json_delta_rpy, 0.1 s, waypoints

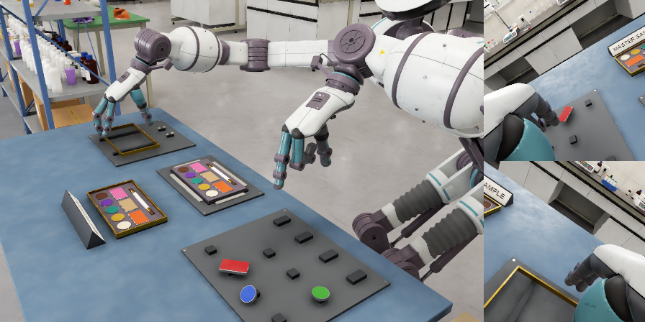R 962 -147 56, 0 0 -100, 91 41 0, 119, tips 21 -14 152, 29 128 154, 6 131 155. L 579 372 142, 0 1 -100, -84 -54 -1, 85, tips 21 14 151, 21 -129 153, 8 -54 93. Camera 834 1115 554, -15 -88 -45, -98 17 0

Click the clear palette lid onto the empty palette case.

{"right": {"position": {"x": 1.0, "y": 0.4, "z": -17.6}, "rotation": {"roll": 0.3, "pitch": -0.4, "yaw": -0.2}, "thumb": {"thumb_x": 0.1, "thumb_y": 0.6, "thumb_z": -0.4}, "index": {"index_x": -0.3, "index_y": 2.0, "index_z": -0.5}, "middle": {"middle_x": 0.1, "middle_y": 0.2, "middle_z": 0.0}}, "left": {"position": {"x": 0.8, "y": -0.7, "z": -0.4}, "thumb": {"thumb_x": 0.1, "thumb_y": 0.0, "thumb_z": 0.0}, "index": {"index_x": 0.1, "index_y": 0.4, "index_z": 0.5}, "middle": {"middle_x": 0.0, "middle_y": 0.1, "middle_z": -0.9}}}
